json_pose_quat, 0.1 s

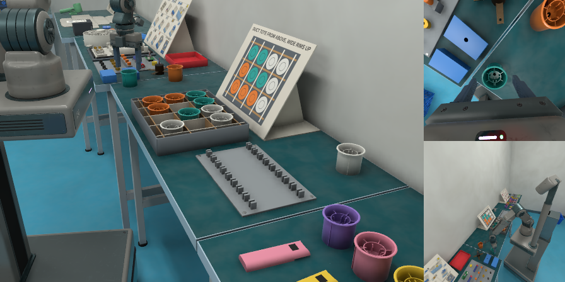R 265 421 838, 0 1 -100, 87 -50 -1, 80. Base. Camera 423 -1113 1236, 9 90 -43, 99 -10 -1
{"arm": {"position": [0.265, 0.421, 0.838], "rotation": [0.004, -0.865, -0.502, 0.000], "gripper": 0.080}, "base": [0.000, 0.000, 0.000]}

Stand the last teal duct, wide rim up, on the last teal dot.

{"arm": {"position": [0.265, 0.421, 0.822]}}
